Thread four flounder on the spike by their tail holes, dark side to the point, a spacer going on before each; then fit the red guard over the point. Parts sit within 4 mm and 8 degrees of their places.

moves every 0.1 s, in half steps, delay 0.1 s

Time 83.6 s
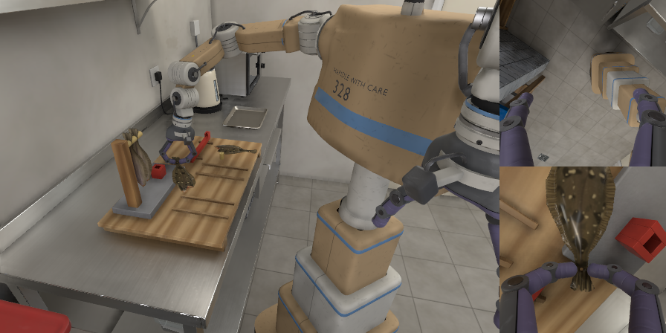C534 R439639470479597491412477459011t500485630i500513630e484546515 L553566308500600500454500589126t500575646i500426647e608487303

R504430498500492500500
R504420498504480501500e499460504
R500420497510458504500t500502499i500497499
R496424496513438506500t500503498i500496498
R494434495516418509500
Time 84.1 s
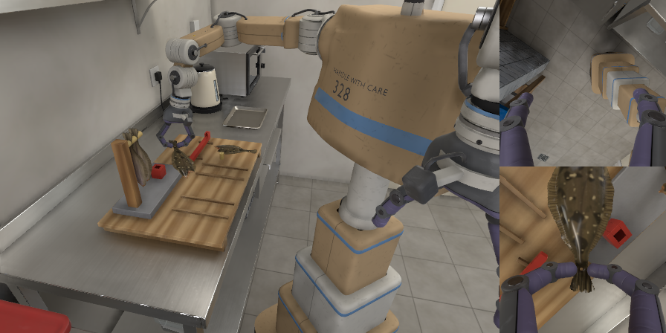C534 R439621470479597491420477445011t500485630i500513630e485538518 L553566308500600500454500589126t500575646i500426647e608487303

R493444493516406512500
R491450492508400518500
R490456491497400524500
R490464493485406532500
R490466493474408541500
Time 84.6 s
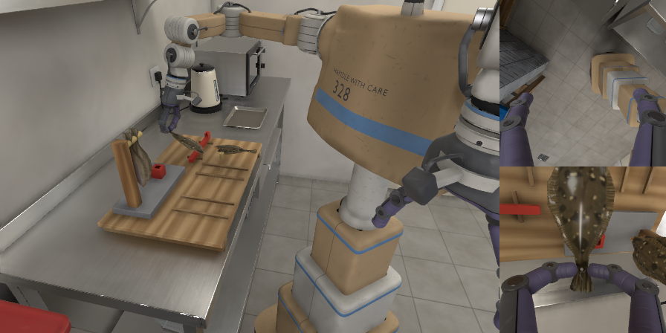C534 R437608468476596482482478404011t500485630i500513630e488533522 L553566308500600500454500589126t500575646i500426647e608487303

R490470493466414550500
R488474492462418557500
R485476489462424566500
R485480487460434572500
R486486485454448569500
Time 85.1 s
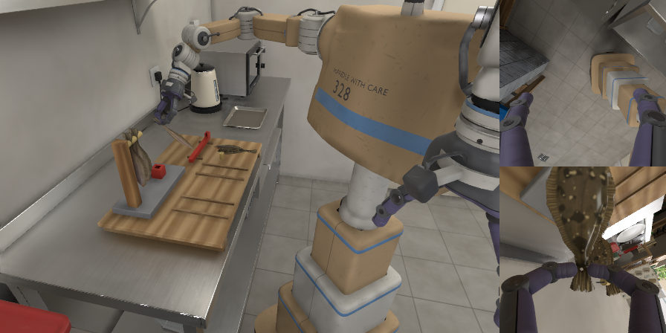C534 R432599464470568433573471438011t500485630i500513630e502538538 L553566308500600500454500589126t500575646i500426647e608487303

R486488482449460562500
R489492479446472551500e461560457
R493496478445480540500e457598434
R503498479456486525500
R508506485469494510500
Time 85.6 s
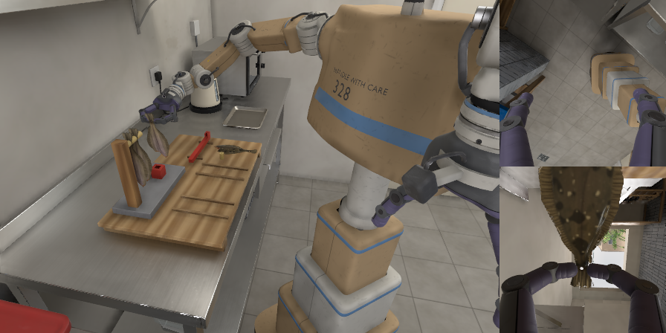C534 R428595458476515404597499475010t500486629i500512630e497552531 L553566308500600500454500589126t500575646i500426647e608487303

R507504490483498504500
hold
R504496498497500500500
hold
hold
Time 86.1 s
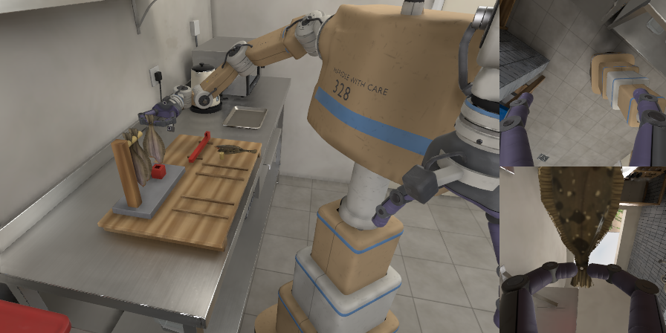C534 R428596456479500402598500479010t500486629i500512630e496564524 L553566308500600500454500589126t500575646i500426647e608487303

hold
hold
R503498497
R504498493
R502498489
R501498487
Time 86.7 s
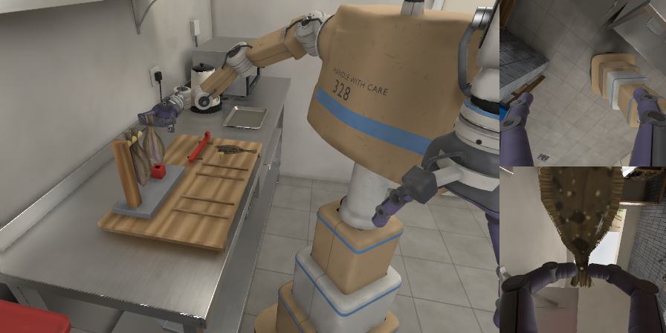C534 R428596456479500402598500479010t500486629i500512630e496564524 L553566308500600500454500589126t500575646i500426647e608487303

R501498487
R502498489
R502498489
R502496489
R502496489
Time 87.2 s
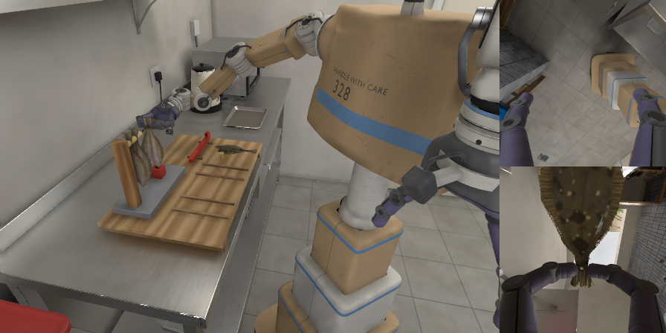C534 R428596453479500402598500479010t500486629i500512630e495565522 L553566308500600500454500589126t500575646i500426647e608487303

R499496489
R499496489
R501496487
R502496489t500502500i500495498
R503496500
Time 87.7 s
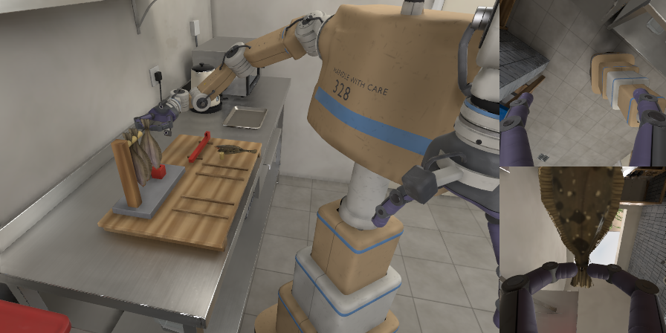C534 R427596450479500402598500479010t500486629i500513630e494564521 L553566308500600500454500589126t500575646i500426647e608487303

hold
Rt500503499i500496498
hold
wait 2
R502498489t500502499i500497498
R500498479i500497499
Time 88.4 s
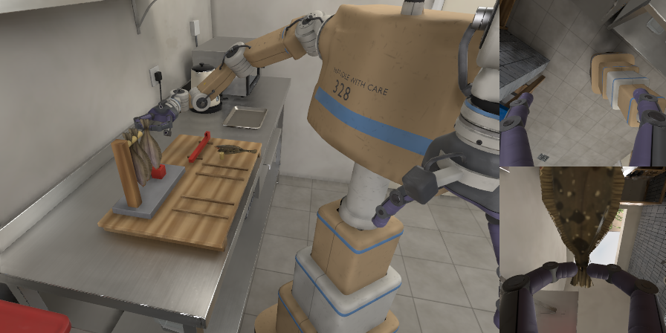C534 R427596450478500402598500478010t500486630i500512630e494564521 L553566308500600500454500589126t500575646i500426647e608487303

R497498468
R494498462i500496498
R495498466i500497499
R499498480i500498499
R501498493t500501500i500499500
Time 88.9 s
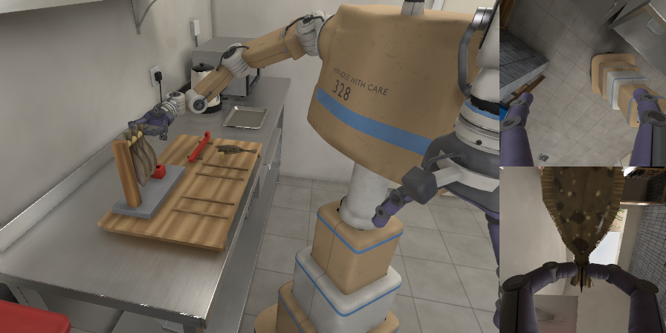C534 R425596442479500402598500479010t500486630i500512630e492564518 L553566308500600500454500589126t500575646i500426647e608487303

Rt500499500i500501500
R504500498t500496500i500503500
Rt500494500i500506500
Rt500493500i500508500
Rt500496500i500506500
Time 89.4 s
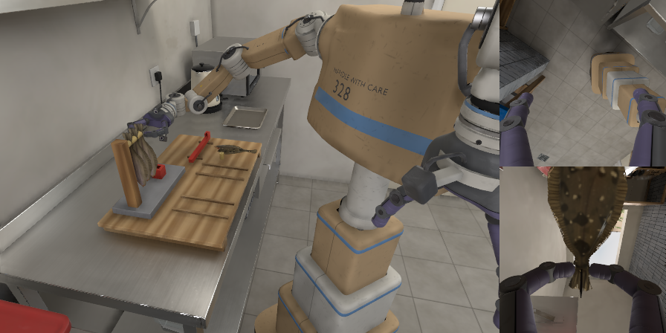C534 R425597441479500402598500479018t500481630i500516630e491565517 L553566308500600500454500589126t500575646i500426647e608487303

Rt500499500
Ri500501500
R504494501
hold
hold
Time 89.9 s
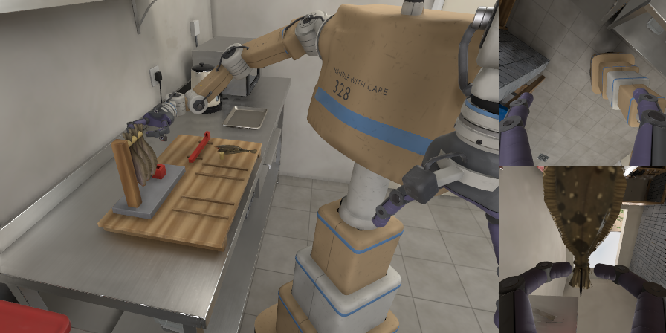C534 R425596441478500402598500478025t500479630i500521630e491564518 L553566308500600500454500589126t500575646i500426647e608487303

hold
R506496511
R508496524
R515496543503500500500
R522498560510500498500
R535502575527500494500
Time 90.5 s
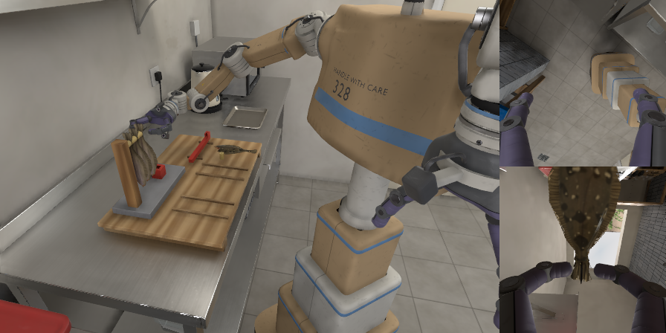C534 R426596447478501402598500478025t500479630i500521630e493563521 L553566308500600500454500589126t500575646i500426647e608487303

R548510584542500492500
R558520579552502490500
R566528567557500487500
R578538560563498484500
R591548560568498481500
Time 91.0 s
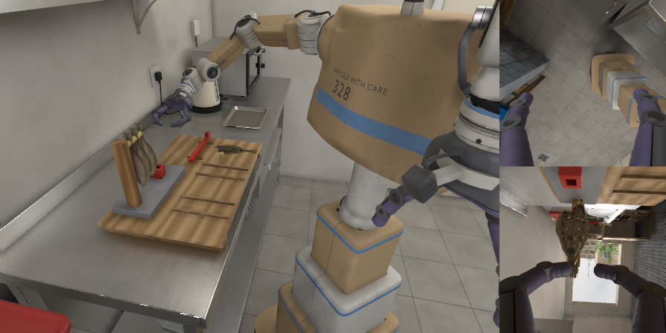C534 R436601465478533408597501477025t500479630i500521630e504542540 L553566308500600500454500589126t500575646i500426647e608487303

R600556563574496481500
R599562560576496482500
R594568555577498483500
R586574548578498482500
R570570539571498483500
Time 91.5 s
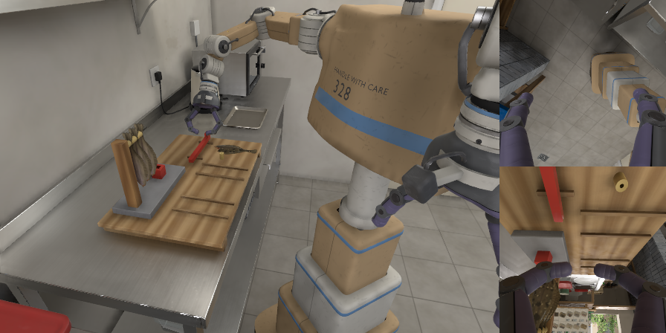C534 R461617482487583445597500477025t500479630i500521630e514538546 L553566308500600500454500589126t500575646i500426647e607487303

R552566528563498487500
R536554516548500489500
R520536507529500494500
R510518504515500498500
R506506503
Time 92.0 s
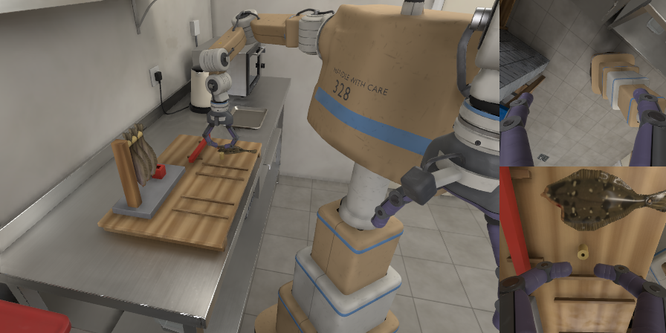C534 R476636492499600497598500478025t500479630i500521630e499541535 L553566308500600500454500589126t500575646i500426647e608487303

R504500501503500500500
hold
hold
hold
R501496499
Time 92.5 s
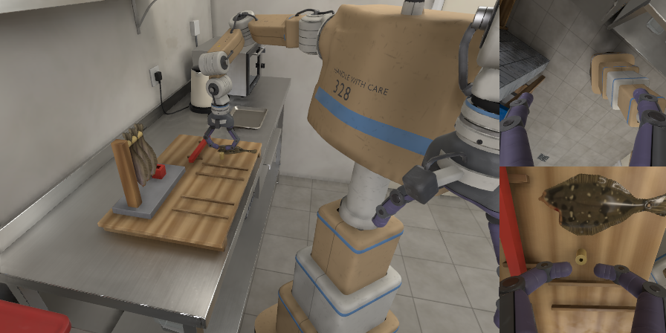C534 R476637492500600500598500478025t500479630i500521630e498541534 L553566308500600500454500589126t500575646i500426647e608487303

R500498497
hold
hold
hold
R501506501
R501516501499500499500
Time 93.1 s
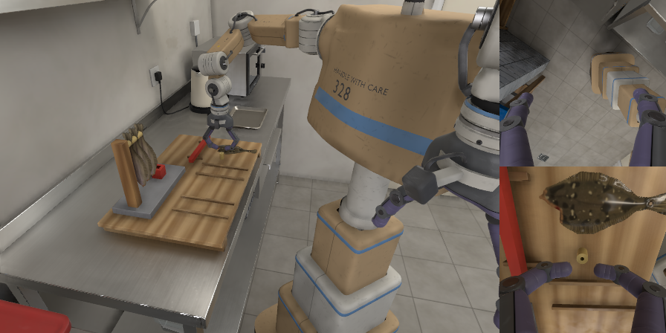C534 R476637492500600500598500478025t500479630i500521630e497541533 L553566308500600500454500589126t500575646i500426647e608487303

R503526503e489504488
R501530501
R501524501t500502499i500497499
R504516501t500502500i500498501
Rt500502499i500497499
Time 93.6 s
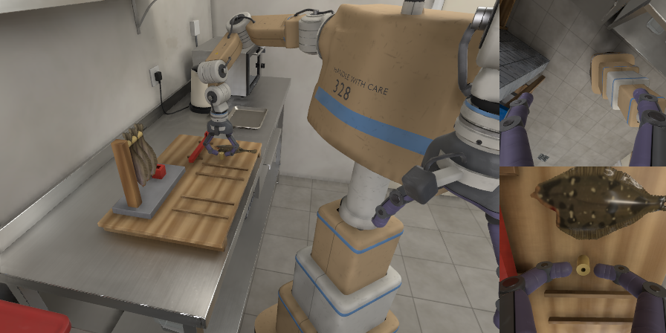C534 R476643492500600500598499478025t500479630i500521630e496543531 L553566308500600500454500589126t500575646i500426647e608487303

Rt500504498i500495498
Rt500500499i500499500
Rt500502500i500496499
Rt500502502i500497502
Rt500503501
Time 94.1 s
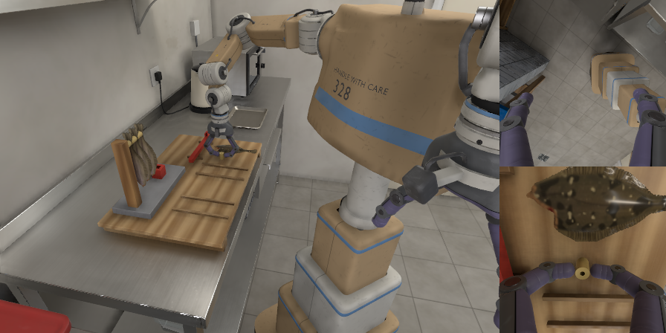C534 R476645492500600500598500478017t500482629i500516629e496543531 L553566308500600500454500589126t500575646i500426647e608487303

Rt500504501i500496501
Rt500500499i500499499
Rt500501498i500495496
Rt500502498
Rt500504498i500494497
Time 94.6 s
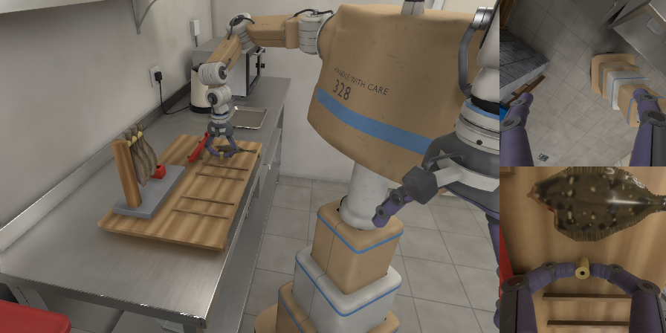C534 R476645492500600500598500478013t500484630i500514631e496543531 L553566308500600500454500589126t500575646i500426647e608487303

hold
hold
R503492500
R501484499t500503499i500496498
R498470496493498502500t500501500i500498500
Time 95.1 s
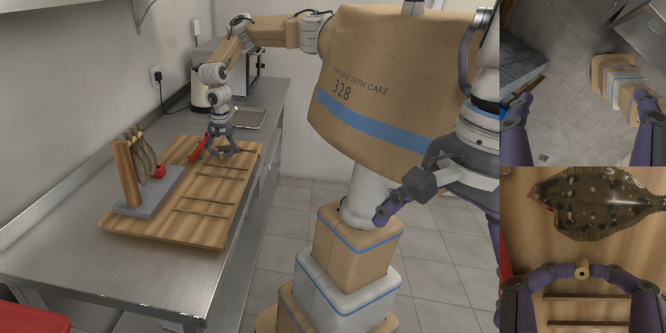C534 R476645492500600500598500478012t500485629i500513630e496543532 L553566308500600500454500589126t500575646i500426647e608487303

R494456492482498505500
R483440480465500509500
R473430467447500511500
R456426453430500515500
R443426441420500517500t500502499i500496498
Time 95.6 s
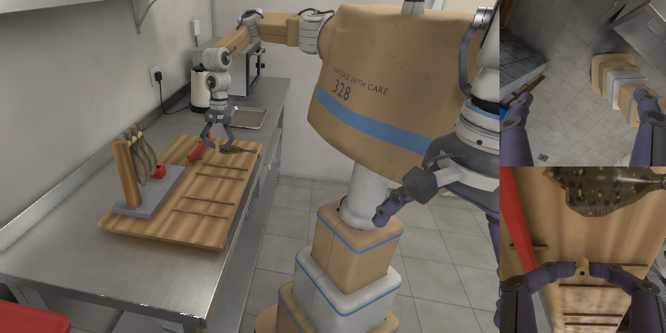C534 R473634489496598481598500479013t500484630i500514631e507539541 L553566308500600500454500589126t500575646i500426647e608487303

R430428434416500519500
R423432436416500519500t500503499i500495497
R426438447423502520500i500494497
R431446460430502518500
R431446463434500516500t500504498
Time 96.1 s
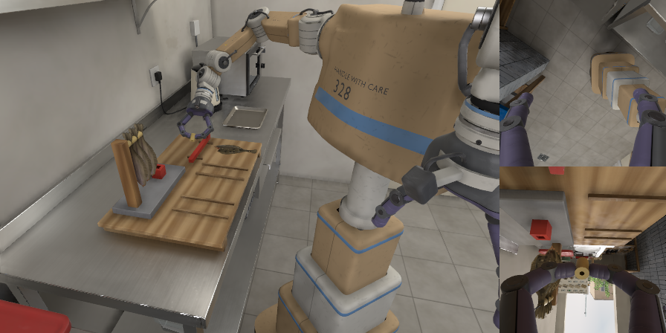C534 R453614470483555419598499479012t500485630i500513630e511540544 L553566308500600500454500589126t500575646i500426647e607487303

R427444461437500516500
R430444461443500513500
R444454466457500509500
R459466477473502506500
R474478484487502502500
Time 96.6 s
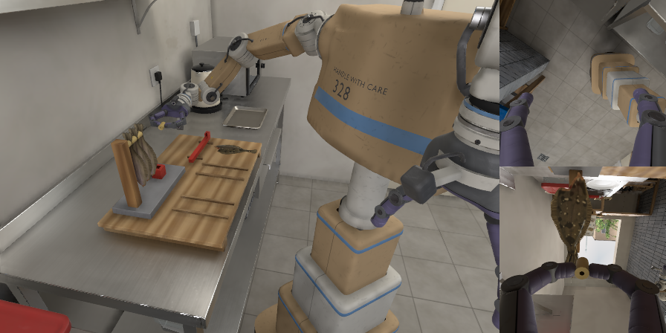C534 R433598460480506402598501480012t500485630i500513630e497560527 L553566308500600500454500589126t500575646i500426647e608487303

R487488488t500503499i500495498
R497492492t500502500i500497499
hold
Rt500502499
hold
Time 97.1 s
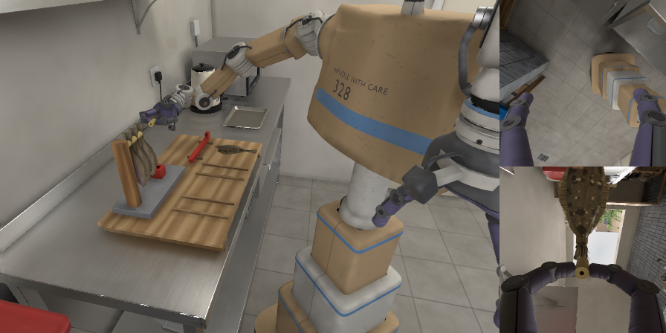C534 R429595458479501402598500479012t500485630i500513630e495565523 L553566308500600500454500589126t500575646i500426647e608487303

hold
hold
hold
R506496500
hold
hold
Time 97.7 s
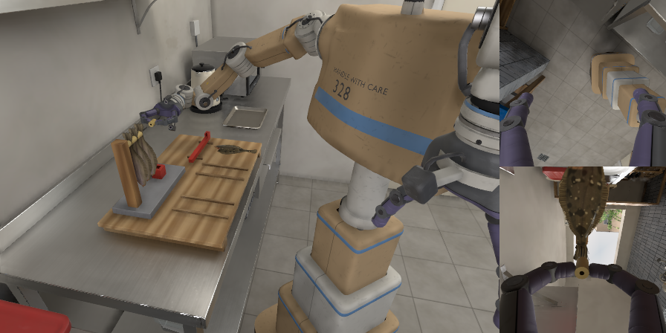C534 R429595458479501402598500479012t500485630i500513630e495565523 L553566308500600500454500589126t500575646i500426647e608487303

R501496496
R501496493
R501496487
R499496483
R496496480
